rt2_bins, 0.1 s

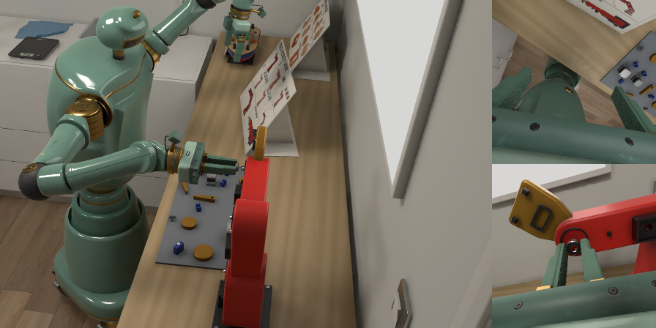R 595 -471 343, 99 12 0, 12 -99 0, 19. L 440 176 342, -14 -2 -99, 48 -88 -5, 110. Base. Camera 807 -1513 1128, -14 80 -59, 97 21 6

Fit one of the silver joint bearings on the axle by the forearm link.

0 130 128 128 128 128 128 255 128 128 128 128 128 128 0 128 128 128
